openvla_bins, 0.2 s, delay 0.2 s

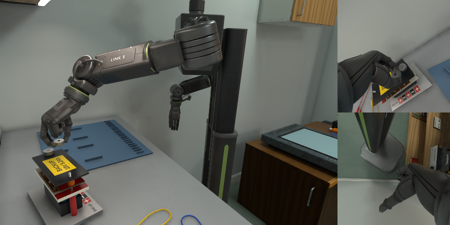R 47 58 1385, -1 57 82, -8 82 -57, 81, tips 13 -10 103, 18 89 104, 3 90 105, -11 90 102, -24 88 86. L -293 75 607, -4 95 31, 73 -19 66, 18, tips 13 -23 104, 20 -52 105, 5 -53 106, -8 -36 47, -18 -35 43. Base. Camera 1285, 3 -95 -31

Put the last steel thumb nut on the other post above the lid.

128 128 128 128 128 128 255 128 128 128 128 128 128 128 128 128 128 128 128 128 128 128 145 139 106 129 111 123 9 128 128 128 128 128 128 128 128 128 128 128 128 128 128 128 128 128 128
